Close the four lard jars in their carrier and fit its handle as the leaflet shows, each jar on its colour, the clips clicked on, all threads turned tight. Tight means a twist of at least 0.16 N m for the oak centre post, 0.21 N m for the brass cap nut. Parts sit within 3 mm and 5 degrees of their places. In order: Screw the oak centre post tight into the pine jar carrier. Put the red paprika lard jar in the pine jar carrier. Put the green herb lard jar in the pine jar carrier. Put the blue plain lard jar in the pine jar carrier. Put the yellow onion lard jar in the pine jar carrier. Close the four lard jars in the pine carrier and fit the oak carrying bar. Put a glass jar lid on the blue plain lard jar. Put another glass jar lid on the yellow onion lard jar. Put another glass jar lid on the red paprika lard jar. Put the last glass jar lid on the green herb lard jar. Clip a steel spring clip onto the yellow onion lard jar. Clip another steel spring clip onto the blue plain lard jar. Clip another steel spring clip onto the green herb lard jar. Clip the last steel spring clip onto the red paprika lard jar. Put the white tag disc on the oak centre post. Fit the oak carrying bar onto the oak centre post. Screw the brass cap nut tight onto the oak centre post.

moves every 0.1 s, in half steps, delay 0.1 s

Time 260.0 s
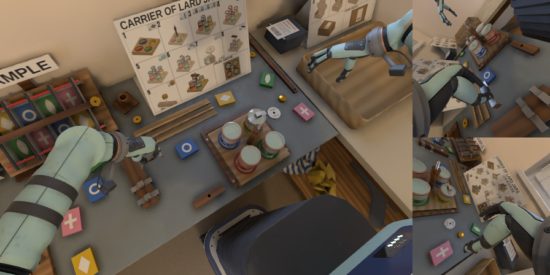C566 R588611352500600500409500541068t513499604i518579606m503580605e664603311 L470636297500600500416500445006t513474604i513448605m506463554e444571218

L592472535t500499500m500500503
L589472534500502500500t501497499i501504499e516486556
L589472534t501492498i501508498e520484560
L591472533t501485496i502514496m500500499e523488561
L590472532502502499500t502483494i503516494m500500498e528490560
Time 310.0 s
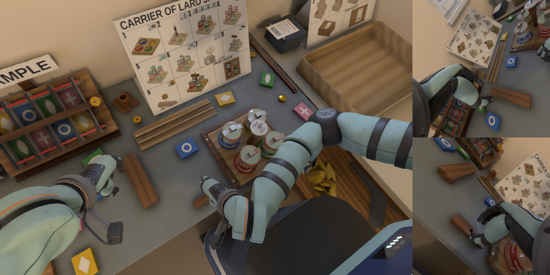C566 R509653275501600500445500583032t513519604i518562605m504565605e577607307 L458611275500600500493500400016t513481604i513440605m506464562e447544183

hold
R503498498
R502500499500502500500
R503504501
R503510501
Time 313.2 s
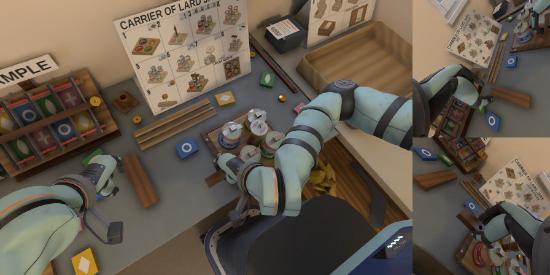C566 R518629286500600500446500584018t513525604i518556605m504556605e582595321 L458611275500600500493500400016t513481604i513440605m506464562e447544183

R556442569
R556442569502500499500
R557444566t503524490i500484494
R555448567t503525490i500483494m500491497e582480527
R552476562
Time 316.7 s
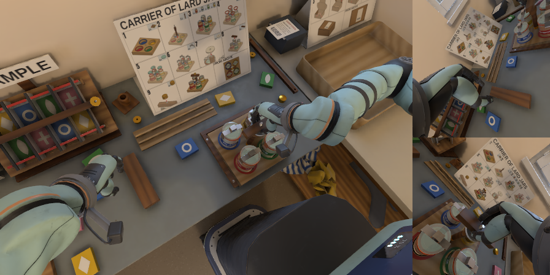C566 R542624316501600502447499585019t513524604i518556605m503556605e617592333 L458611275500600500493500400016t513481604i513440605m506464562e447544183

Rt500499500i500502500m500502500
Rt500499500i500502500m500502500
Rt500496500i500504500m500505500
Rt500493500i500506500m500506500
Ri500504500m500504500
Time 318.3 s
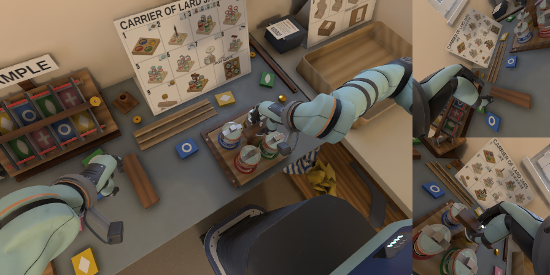C566 R542624316500600501446500584022t513521604i518556606m503556605e618592333 L458611275500600500493500400016t513481604i513440605m506464562e447544183

Rt500501501m500501500
Rt501515496i500488497m501494498
R503498498498498501500t503530487i499477492m501487495
Rt505538479i499472487m501484493
Rt504533483i499475489m500486494
Rt503528487i499478491m500488495
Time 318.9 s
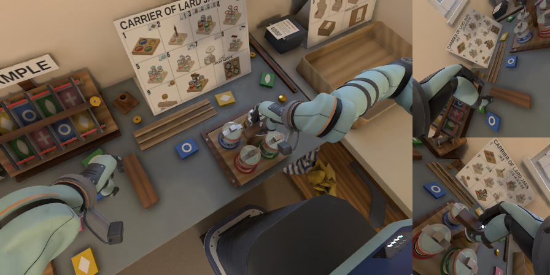C566 R542624316500600500445500584017t513524604i517554605m504555605e619593333 L458611275500600500493500400016t513481604i513440605m506464562e447544183

Rt502524490i500481493m500490496
Rt501517494i502485495m500493497
R503496498t500508498i502494498m500497499
Rt499500500i499500500m500501500
R503496498t500499500i499501500m500501500
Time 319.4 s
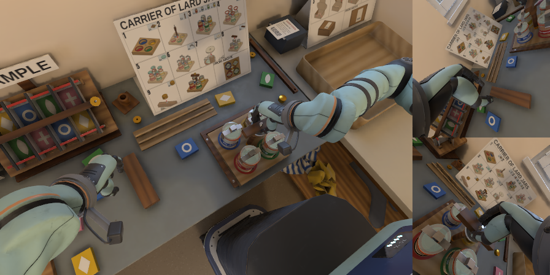C566 R542624316500600500445500584019t514523604i516555605m503554605e619593333 L458611275500600500493500400016t513481604i513440605m506464562e447544183

Ri499501500m500502500
Rt500499500i500502500m500502500
Rt500496500i500504500m500504500
Rt500492500i501508500m500507500
Rt500494500i502505500
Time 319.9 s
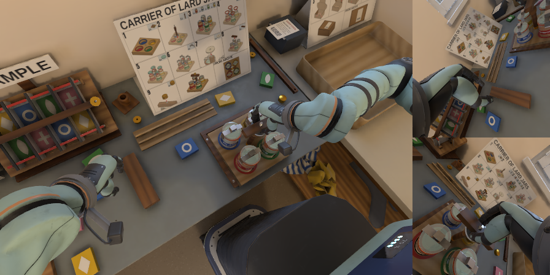C566 R542624316500600500445500584027t513520604i515560605m503559605e619593333 L458611275500600500493500400016t513481604i513440605m506464562e447544183

Ri502502500
Ri502500500m501501500
hold
hold
R502498499501502502500t500501500i500498500m500498500
R502498499503504501500t500505500i500495500m500495500
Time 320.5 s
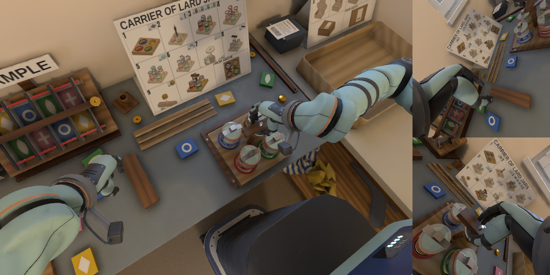C566 R542624316500600500446500584036t513515604i518564605m504564605e619592333 L458611275500600500493500400016t513481604i513440605m506464562e447544183

R503498498502506499500i500495500m500495500
R504498500500506500500i500494500m500495500
R503498501500506500500t499503500i500494500m500495500
R502498499500506500500t499503500m500495500
R502498499500506500500i500499500
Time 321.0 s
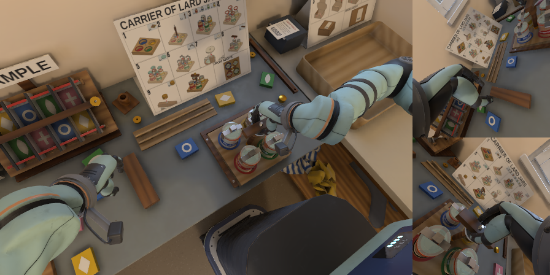C566 R542624316500600501450499587023t513520604i518556606m504557605e617592333 L458611275500600500493500400016t513481604i513440605m506464562e447544183

R503496498500506500500t500504500m500500499
R503496498t501507498i500493498m500496498
Rt503523492i499482493m500491496
Rt504535483i499473488m500486494
hold
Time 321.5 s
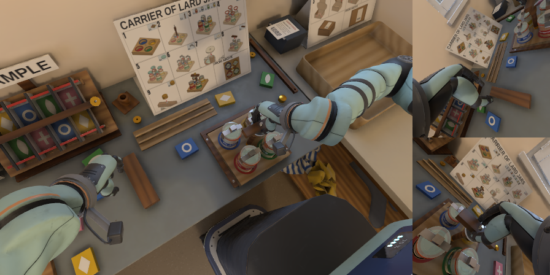C566 R542624316500600501453499588018t513523604i517554605m504555605e616592333 L458611275500600500493500400016t513481604i513440605m506464562e447544183

Rm501487495
Rt504531486i500477490m501488495
R503498498500498500500t503526489i500480492m500490496
R503498498500494500500t502521492i501484494m500492497
R503496498500490500500t501516495i501487496m500494498
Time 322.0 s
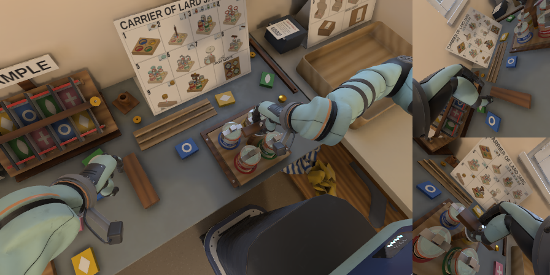C566 R542624316500600501452499588018t513524604i518554605m503554605e616592333 L458611275500600500493500400016t513481604i513440605m506464562e447544183

R503496498501490502500t500512497i499490497m500495499
R503498498501490502500t500509498i500491498m500496499
R503498498500492500500t500508498i500492498
hold
Rt501510497i499491497
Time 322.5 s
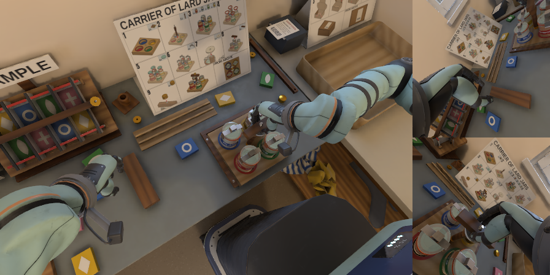C566 R542624316500600501445499583019t512522604i518554606m503555605e619593333 L458611275500600500493500400016t513481604i513440605m506464562e447544183

Rt501512497i499490497m500495498
Rt501514496i499489496m500494498
Rt501512497i500491497m500495498
R503496498t500504499i500497499m500498499
Rt500499500i500501500m500501500
Rt500498500i500501500m500501500
Rt500498500i500502500m500502500
Rt500497500i500502500m500502500
Rt500494500i500507500m500507500
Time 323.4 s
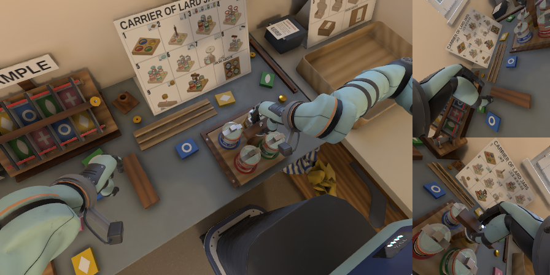C566 R542624316500600501445499583023t512521604i517557606m503557606e619593333 L458611275500600500493500400016t513481604i513440605m506464562e447544183

Ri500507500
Ri500505500
hold
hold
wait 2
R502480499
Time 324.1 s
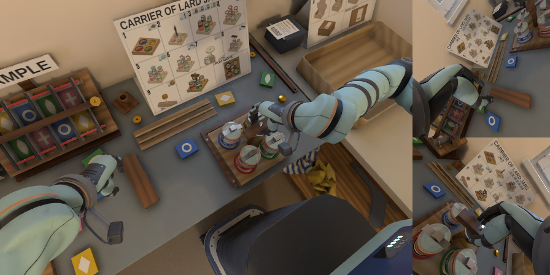C566 R542624316500600501445499583036t512515604i517564606m503564606e619593333 L458611275500600500493500400016t513481604i513440605m506464562e447544183

R502462499
R503450498
R503442498
R502448499
R502462499
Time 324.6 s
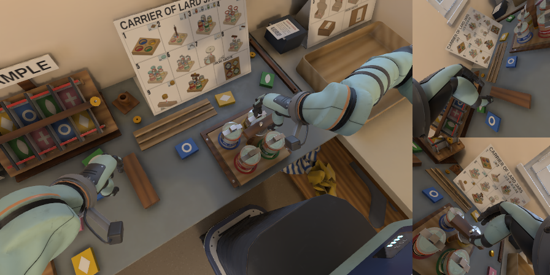C566 R542614316500600501445499583036t512515604i517564606m503564606e617584336 L458611275500600500493500400016t513481604i513440605m506464562e447544183

R504480500
hold
hold
R502498499
hold
Rt501497501i500503501m500496498
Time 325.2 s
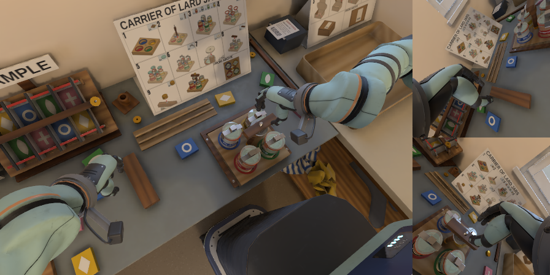C566 R542609316500600501445499583036t512515604i517564606m503564606e616580337 L458611275500600500493500400016t513481604i513440605m506464562e447544183

Rt500490502i498512501m501485489
Rt501481501i497520500m501475473
Rt500479498i496520497m501479465
Rt500485497i497513497m501488473
Rt500492498m501499486
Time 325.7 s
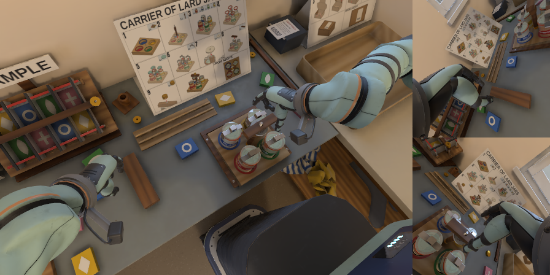C566 R542609316500600501445499583054t513495605i514585605m504538574e616580337 L458611275500600500493500400016t513481604i513440605m506464562e447544183

Rm501499493
Rm500500496
hold
R504498500500498500500t500502501i500498501 L504498500t500503500i500498500
R509504506498492501500t500508501i500492501m500500499 L517504504502506499500t500504500i500497500
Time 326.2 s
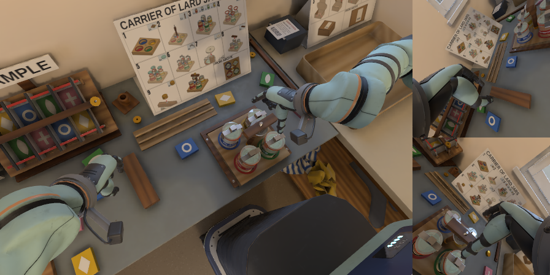C566 R542609316500600501445499583060t513490603i513589604m505537563e616580337 L458611275500600500493500400016t513481604i513440605m506464562e447544183

R515510517498486501500t500512501i500489501e538544489 L531512512502514499500i500497500
R524518528500478500500t500512501i500488501e558556481 L550522521503522498500e489514535
R531526535500470500500i500492499 L563530527504528495500
R535528542500466500500t500505499i500491499 L572534529504530495500
R535530542501464502500t500503498i500496499 L574536529506532494500
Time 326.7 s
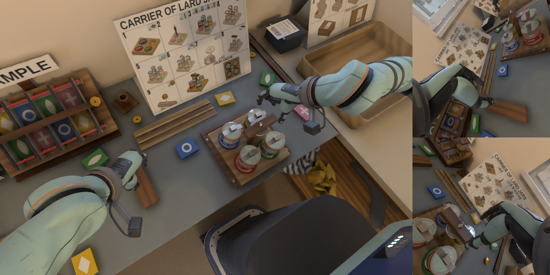C566 R547614323500600500429501570038t513504606i513573606m505537562e629590334 L470618280503600502474503403022t513484604i513437605m506464562e445547190

R535528542503462501500t500507499i500495500 L577536530506534494500
R535528542503462501500t500503500i500494500 L574536529506534494500
R533530543500464500500t501517499i502479497m500500498 L574538529509532495500
R532530541500464500500t500502500i500499500m500499500 L575538531509532495500
R534530540500462500500t500501500m500500501e539506479 L574538529507532496500
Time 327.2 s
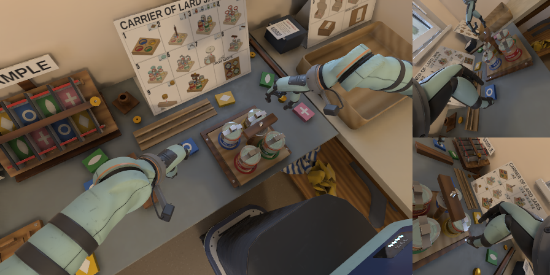C566 R556623335500600500409500541019t513515605i514557604m505537561e649594326 L491629289509599506445510417022t513484604i513437605m506464562e442559206

R535530542500462500500m500500501 L574536529510532496500
R532530541501464502500 L574536529510532496500e516552565
R532528541501464502500t500499500 L573538531510532496500e522552566
R532528541500462500500 L569544528510530496500
R532530541502462499500 L560548524508526498500
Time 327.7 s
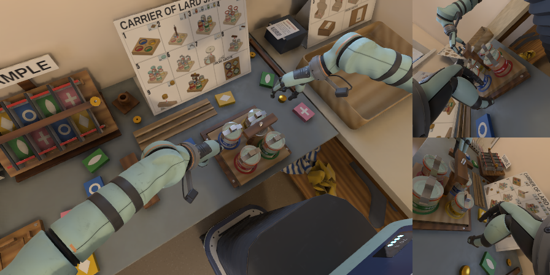C566 R565632347500600500400500507026t513513605i513566605m505536562e656595322 L511641299515598509423518439022t513484604i513437605m506464562e446574225

R532530541502464499500 L539550514506518499500
R533528538502464499500 L517548504
R533528538502464499500 L503538498
R531528539502464499500 L500528496
R527534537500466500500 L499514498
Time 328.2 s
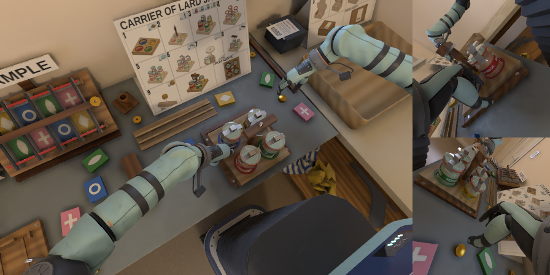C566 R575642359500600500404499472026t513512605i513566605m505536562e654596323 L519654301518598510417521449022t513484604i513437605m506464562e452588231

R524540532500470500500 L499502498
R517540520502482499500
R506532506503492498500 L501498497
R502518499
hold
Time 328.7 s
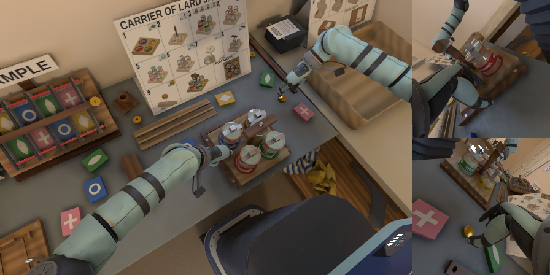C566 R579652366500600500411499454026t513512605i513566605m505536562e646600325 L519655302518598511417521448022t513484604i513437605m506464562e453589231

hold
hold
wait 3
R498496497
hold
hold
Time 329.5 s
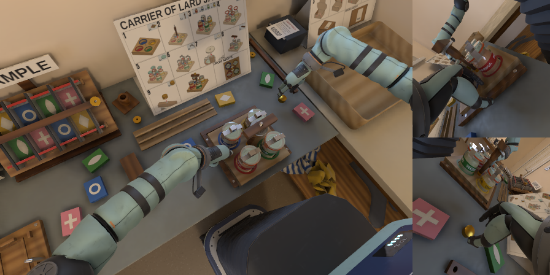C566 R579652365500600500411500454026t513512605i513566605m505536562e646600324 L519655302518598511417521448022t513484604i513437605m506464562e453589231

hold
R501504497
R502512496500502500500
R502516496
R502518496
R501520497
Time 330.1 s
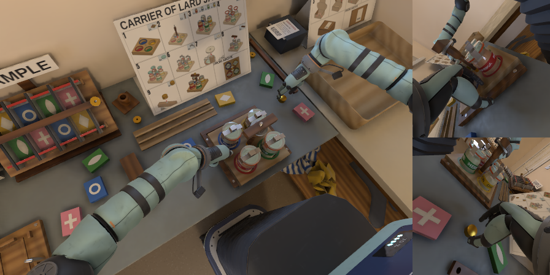C566 R579655365500600500411500455026t513512605i513566605m505536562e645601324 L519655302518598511417521448022t513484604i513437605m506464562e453589231

R501518497
R501510497
hold
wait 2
Rt500506500i500495500
Rt500511500i500489500
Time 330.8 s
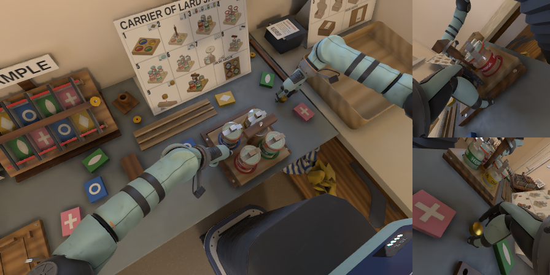C566 R579660365500600500411500455026t513512605i513566605m505536562e644603323 L519655302518598511417521448022t513484604i513437605m506464562e453589231

Rt500505500i500496500
hold
Rt500504500i500496500
Rt500506499i500494499
Rt501513497i501487497m500500498
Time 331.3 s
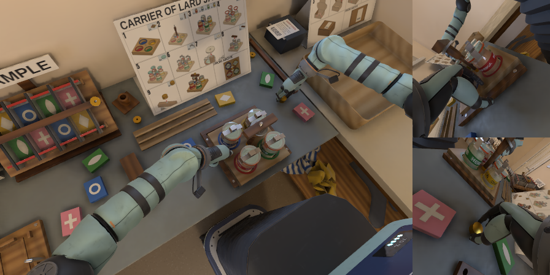C566 R579660365500600500411500455016t513519605i513560605m505536562e644603323 L519655302518598511417521448022t513484604i513437605m506464562e453589231

Rt501519494i502482494m500500497
R501486497
R501466497t502518494i503482494m500500497
R498442497 L500496496
R495416491498498501500m500500497
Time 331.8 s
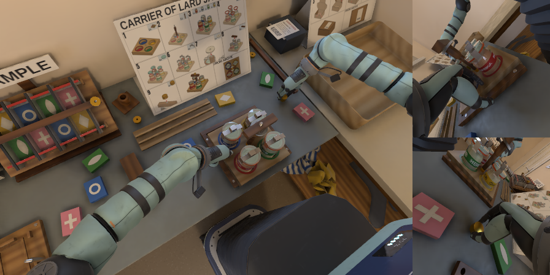C566 R579656365500600500411500455010t513523604i513556605m505537559e645602323 L519655302518598511417521448022t513484604i513437605m506464562e453589231

R487404482498490501500
R478402469500484500500
R467410454500476500500t501517495m500500498
R457426442498468501500
R451442436497464499500
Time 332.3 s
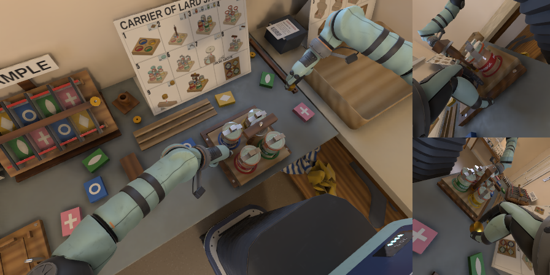C566 R574633359500600501417500445010t513523604i513557605m505537556e648592328 L518655301518598511417521448022t513484604i513437605m506464562e453589231

R449454433497464499500m500501498
R448460431498464501500
R448462431498462501500
R449464433498462501500
R449464433500464500500
